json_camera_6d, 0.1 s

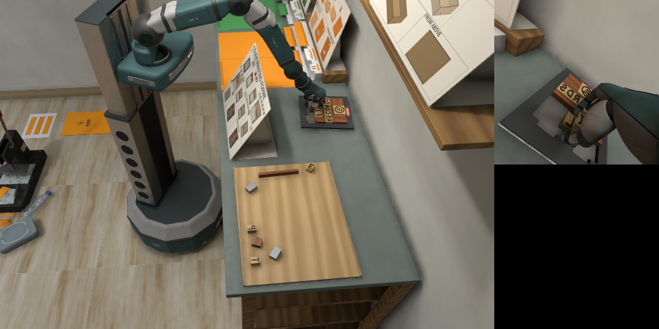R 295 -261 1679, -1 59 81, 100 4 -2, 25, tips 14 18 125, 15 71 125, 7 44 63. Base. Camera 1172, 0 -63 -77
{"arm": {"position": [0.295, -0.261, 1.679], "rotation": [0.048, -0.807, 0.588, 0.999, 0.044, -0.020], "gripper": 0.025, "thumb": [0.014, 0.018, 0.125], "index": [0.015, 0.071, 0.125], "middle": [0.007, 0.044, 0.063]}, "base": [0.000, 0.000, 0.000]}

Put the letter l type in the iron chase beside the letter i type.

{"arm": {"position": [0.292, -0.267, 1.672], "rotation": [0.037, -0.805, 0.592, 0.999, 0.036, -0.014], "gripper": 0.020, "thumb": [0.015, 0.022, 0.124], "index": [0.015, 0.071, 0.125], "middle": [0.007, 0.043, 0.070]}, "base": [0.000, 0.000, 0.000]}
